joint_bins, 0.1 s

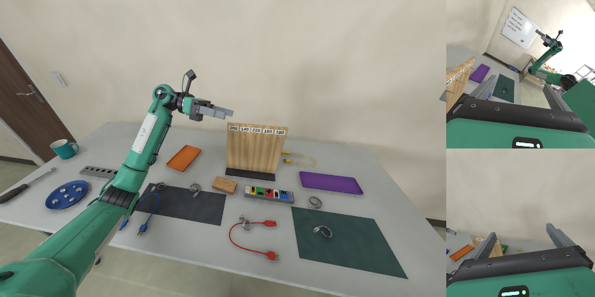R joints 30 57 34 139 -114 84 16, 449 -421 551, 99 14 -7, 15 -98 14, 110. L joints 54 18 -21 91 -66 83 -20, 593 36 415, -23 -97 -12, -91 16 39, 104. Torso joints 692. Base. Head 5 39. Camera 141 5 644, 77 7 -63, 9 -100 0

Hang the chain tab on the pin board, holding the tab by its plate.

128 128 128 128 128 128 128 255 123 136 129 136 123 125 132 149 128 128 128 128 128 128
